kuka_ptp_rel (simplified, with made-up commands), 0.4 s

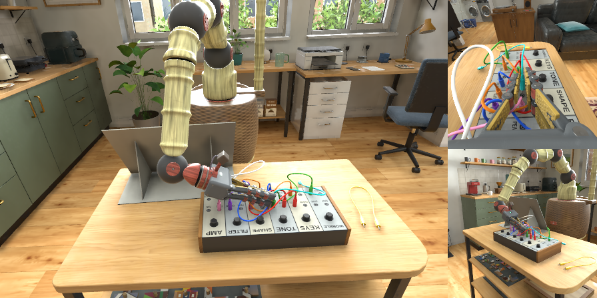R joints 13 41 45 63 67 76 31, 638 115 104, 0 91 -40, 100 0 -1, 10. Torso joints 246. Base. Camera 1210 -8 576, -88 1 -48, 3 100 -4

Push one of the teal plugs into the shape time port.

PTP_REL {A1 0.25, A2 0.51, A3 -0.01, A4 -0.30, A5 -0.16, A6 0.04, A7 -0.23}
GRIP(7.2)
